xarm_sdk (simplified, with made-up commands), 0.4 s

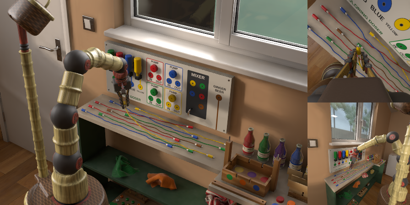R 519 346 109, 20 20 -96, 92 -38 11, 13. Base. Camera -512 -1530 1346, 47 73 -50, 84 -54 0
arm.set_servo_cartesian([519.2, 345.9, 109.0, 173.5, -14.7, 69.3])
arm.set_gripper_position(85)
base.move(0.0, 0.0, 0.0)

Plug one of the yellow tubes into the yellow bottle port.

arm.set_servo_cartesian([530.9, 346.7, 127.0, 174.4, -20.7, 53.1])
arm.set_gripper_position(72)
base.move(0.1, 0.0, 0.0)
